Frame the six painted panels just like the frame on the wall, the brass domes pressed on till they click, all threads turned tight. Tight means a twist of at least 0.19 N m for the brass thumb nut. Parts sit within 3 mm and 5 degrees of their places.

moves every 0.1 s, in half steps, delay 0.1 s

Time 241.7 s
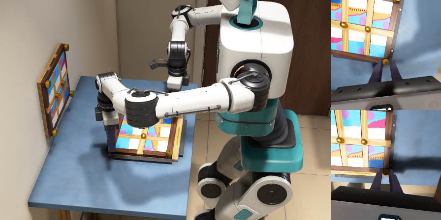C537 R511798630500600500520500598023e520738704 L455798578500600500521500402024e485707513

R500502500500530500500
R500500500500536500500
R500500500500534500500
R500500500500522500500
hold
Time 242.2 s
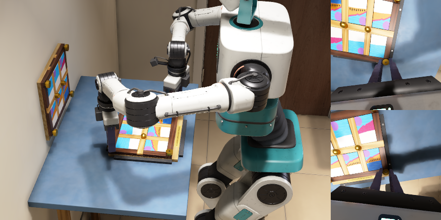C537 R511798630500600500543500590024e520740704 L455798578500600500521500402024e485707513

hold
R500500500500502500510 L500500500500500500510
R500500500500502500509 L500500500500500500509
hold
hold
hold
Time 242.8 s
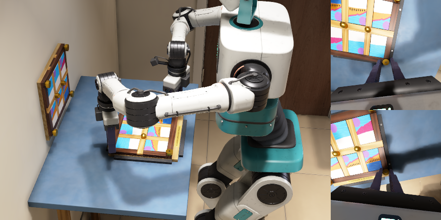C537 R511798630500600500545500589030e520740704 L455798578500600500521500402033e485707513

hold
hold
R500492500 L500492500
R500478500 L500480500
R499450499e477462499 L500452500
R499422501500500500540e467432501 L500424497e505456491
